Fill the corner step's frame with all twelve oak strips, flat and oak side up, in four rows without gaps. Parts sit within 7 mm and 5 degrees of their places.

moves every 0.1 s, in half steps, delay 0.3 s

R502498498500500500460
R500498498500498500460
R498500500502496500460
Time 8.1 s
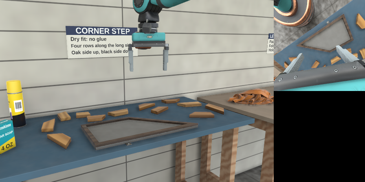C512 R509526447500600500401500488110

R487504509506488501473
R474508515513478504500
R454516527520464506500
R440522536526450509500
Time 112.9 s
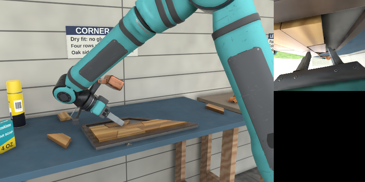C512 R481577454572563528456511589058

R503498495
R504494497
R502490498
R502484498
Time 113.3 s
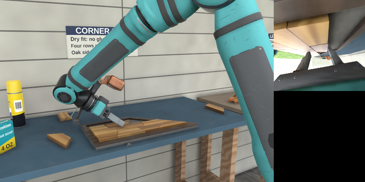C512 R482577452572563528456511589058

R502478498500498500500
R495472497500492500500
R488470492502484500500
R475474486502470502500
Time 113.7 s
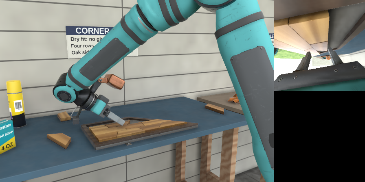C512 R482576452572563528456511589058

R462480481502456502500
R447486478503442504500
R438492473503430504500
R433494470503424504500
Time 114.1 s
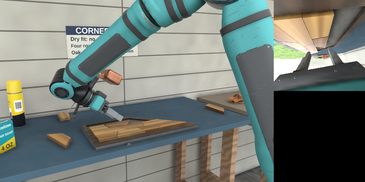C512 R479571451569563535447510584058

R430498466503420504500
R429498467503420506500
R429498467503420506500
R429496467501420508500
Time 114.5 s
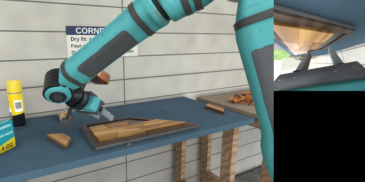C512 R467570446544563564414508551058

R429498467501420506500
R429498467499420506500
R428500465499420506500
R430502464497422507500
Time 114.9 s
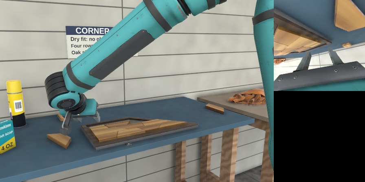C512 R455570441511563577401506509058

R434508466497426507500
R444512472497436507500
R455520478499448504500
R470520483499462504500
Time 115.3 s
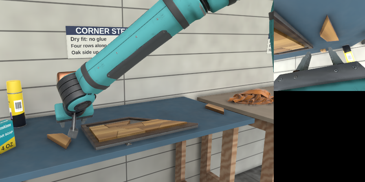C512 R440570434466563570411503455058

R484520489498478502500
R495516495498490502500
R500510498
R500504500
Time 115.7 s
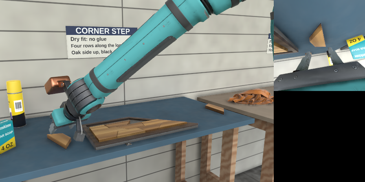C512 R432574430445562556429501430058

hold
R502498498
hold
hold
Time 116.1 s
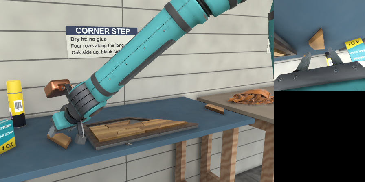C512 R431576429444562554431500428058

hold
R502500500
R502504500
R502510500
R500512500
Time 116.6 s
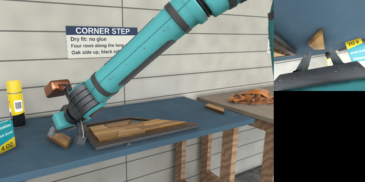C512 R431576429444562554431500428058

R502512500
R502508500
hold
R502500500
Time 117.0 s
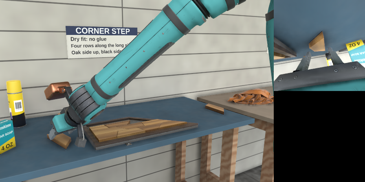C512 R431578429444562554431500428058

hold
hold
hold
R502496498500500500472
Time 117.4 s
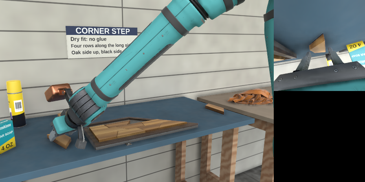C512 R431580430444562554431500428058

hold
hold
hold
hold
R502488500
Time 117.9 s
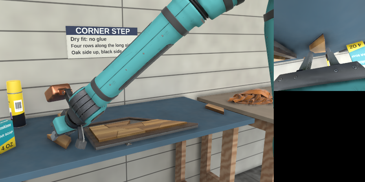C512 R431580430444563554431500428045

R502478500
R502464500
R502456500
R508450500
R515452505498498498500
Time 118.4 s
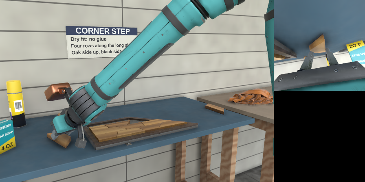C512 R431579430444563554431500428042

R529462513496492499500
R540474519495486497500
R547486524495484497500
R552492525493484497500
